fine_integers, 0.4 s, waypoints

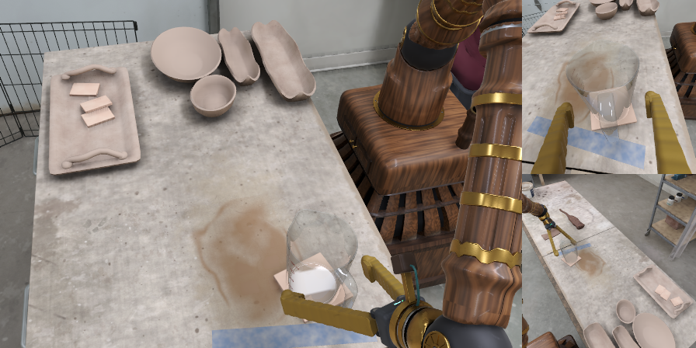R 517 615 81, 16 -73 -67, -98 -21 0, 140. Camera 769 1012 837, -19 -65 -73, -97 25 3
51725,61486,8059,19293,-15629,8602,14000

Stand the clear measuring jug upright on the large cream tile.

50511,67256,15042,19240,-15609,8637,14000
